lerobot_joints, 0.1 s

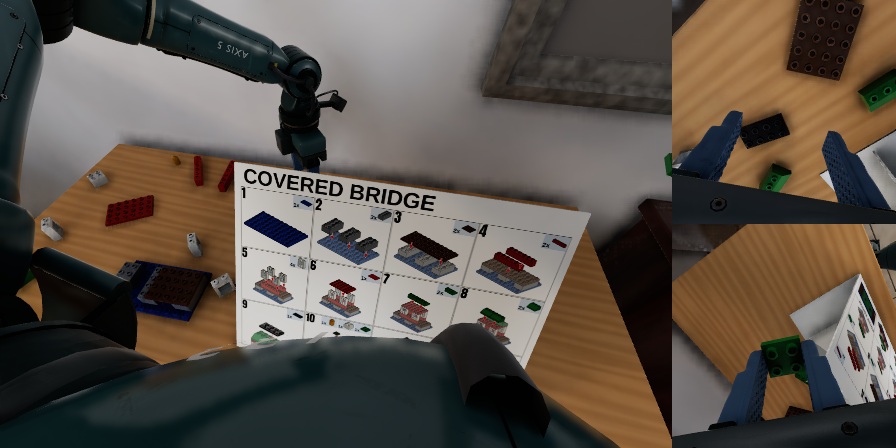R joints 114 45 -90 99 -70 103 -25, 440 -204 333, 1 1 -100, -99 16 -1, 31. L joints 113 35 -139 86 -65 59 -6, 515 261 97, -1 0 -100, -67 -75 0, 69. Torso joints 351. Base. Head 22 50. Camera 100 29 514, 59 24 -77, 37 -93 0
{"right_j1.pos": 114.3, "right_j2.pos": 45.4, "right_j3.pos": -90.2, "right_j4.pos": 99.1, "right_j5.pos": -70.2, "right_j6.pos": 103.4, "right_j7.pos": -24.6, "right_grip.pos": 28, "left_j1.pos": 113.5, "left_j2.pos": 35.1, "left_j3.pos": -139.4, "left_j4.pos": 86.5, "left_j5.pos": -64.9, "left_j6.pos": 58.8, "left_j7.pos": -6.2, "left_grip.pos": 63, "t1.pos": 351.0, "forward.pos": 0.0, "left.pos": 0.0, "turn_left.pos": 0.0, "pan.pos": 21.8, "tilt.pos": 50.3}

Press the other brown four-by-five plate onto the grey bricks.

{"right_j1.pos": 114.4, "right_j2.pos": 45.4, "right_j3.pos": -90.1, "right_j4.pos": 99.0, "right_j5.pos": -70.1, "right_j6.pos": 103.5, "right_j7.pos": -24.7, "right_grip.pos": 0, "left_j1.pos": 104.2, "left_j2.pos": 30.4, "left_j3.pos": -130.3, "left_j4.pos": 79.0, "left_j5.pos": -69.1, "left_j6.pos": 61.7, "left_j7.pos": -1.7, "left_grip.pos": 63, "t1.pos": 350.1, "forward.pos": 0.0, "left.pos": -0.1, "turn_left.pos": 0.0, "pan.pos": 21.7, "tilt.pos": 50.3}
